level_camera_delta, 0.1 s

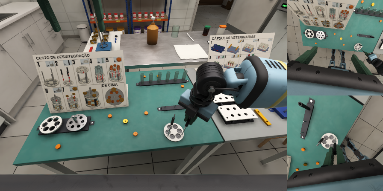R 180 424 263, 0 100 0, 72 0 -70, 11. L -172 115 359, 0 100 0, 100 0 0, 110. Base. Head 0 47. Camera 561, 0 73 68, 100 0 0

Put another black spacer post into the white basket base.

R500523500500500500489 L500500500 B500500500
